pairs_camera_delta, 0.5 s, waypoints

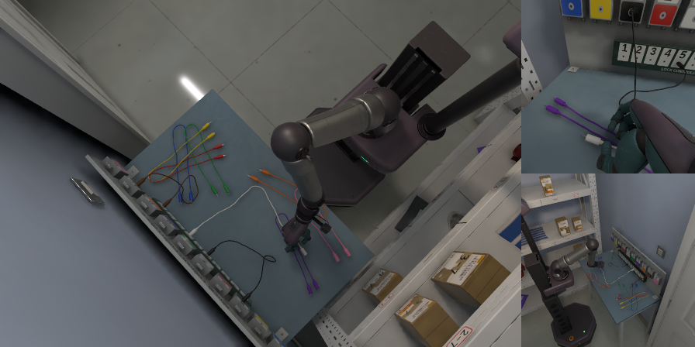R 142 259 1442, 29 55 78, -83 55 -8, 8, tips 17 30 106, 18 64 108, 6 43 73, -10 40 66, -21 39 60. Base. Camera 1497, 0 -15 -99

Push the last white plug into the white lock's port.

position x=+11 y=+19 z=+24 rotation rx=+0.1 ry=+0.1 rz=+0.5 grip=+1 thumb thumb_x=+0 thumb_y=+0 thumb_z=+0 index index_x=+0 index_y=+0 index_z=-1 middle middle_x=+0 middle_y=+0 middle_z=+0 ring ring_x=+0 ring_y=+0 ring_z=+0 little little_x=+0 little_y=+0 little_z=+0 | base forward=+0 left=+0 turn_left=+0.0
